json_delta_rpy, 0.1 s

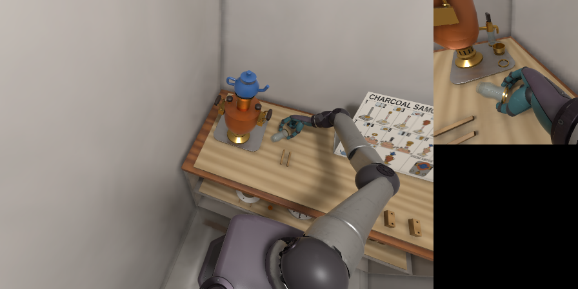R 646 57 39, -46 38 -80, 64 77 0, 41, tips 16 17 125, 24 71 126, 7 74 125, -10 40 66, -21 39 59. Base. Camera 7 177 855, 48 18 -86, 35 -94 0

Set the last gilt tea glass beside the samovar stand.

{"arm": {"grip": 0.26, "thumb": {"thumb_x": 0.0, "thumb_y": 5.0, "thumb_z": -1.0}, "index": {"index_x": -0.4, "index_y": -1.5, "index_z": -0.4}, "middle": {"middle_x": -0.5, "middle_y": -1.7, "middle_z": -0.5}, "ring": {"ring_x": 0.0, "ring_y": 0.0, "ring_z": -1.5}, "little": {"little_x": -0.5, "little_y": 0.5, "little_z": -1.6}}}
